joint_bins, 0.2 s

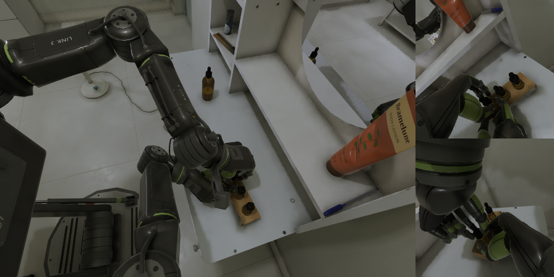R joints 86 -2 -117 91 -150 104 19, 551 16 39, 84 23 -49, 27 -96 1, 7, tips 15 32 123, 16 64 124, 7 45 62, -10 43 56, -22 41 51. L joints 97 16 -104 90 59 -76 89, 558 17 67, 0 1 -100, -99 -13 0, 16, tips 22 -29 124, 26 -62 126, 5 -59 124, -11 -43 56, -22 -42 51. Torso joints 279. Base. Camera 428 -161 594, 13 50 -86, 98 -19 4

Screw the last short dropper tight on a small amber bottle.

129 129 128 130 128 128 128 22 129 109 135 124 150 137 128 128 128 128 128 128 128 128 128 131 126 131 128 132 119 133 82 125 133 128 127 124 128 129 121 129 128 129 131 128 129 130 128 128 128 128
